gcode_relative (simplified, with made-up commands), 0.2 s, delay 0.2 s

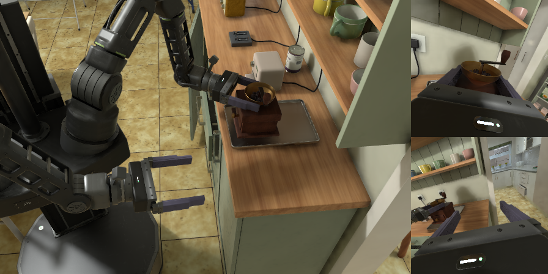R 403 299 995, 26 95 -16, 97 -26 -1, 110. L 200 653 941, 82 58 -2, 58 -82 0, 90. Camera 852 70 1692, -58 34 -74, 50 86 0

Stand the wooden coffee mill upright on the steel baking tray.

T1 G91 G1 X-1.3 Y2.6 Z-1.0 A0.3 B0.0 C0.4 S110.0
T2 G91 G1 X-0.4 Y0.0 Z-0.1 A0.0 B0.0 C0.0 S80.2
